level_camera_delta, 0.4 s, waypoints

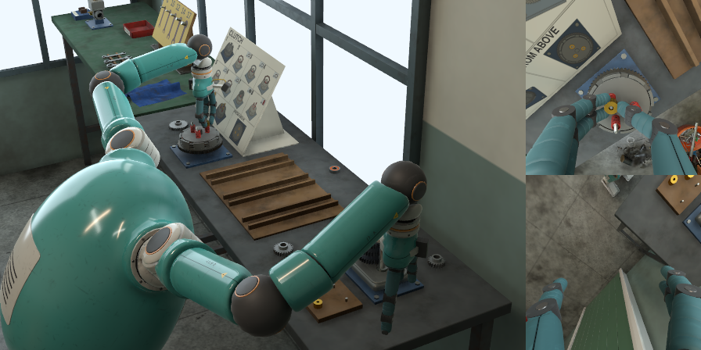R 203 845 1062, 0 100 1, 37 -1 93, 126, tips 0 -75 146, 12 74 147, -12 74 147. L -208 965 2087, 0 100 0, -30 0 -95, 8, tips 0 13 145, 12 -12 146, -12 -12 147. Base. Camera 1070, -2 49 87, 100 4 0

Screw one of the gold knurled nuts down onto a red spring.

R500500500 L499500501500546500492t500490496i500508497m500509497 B500500500
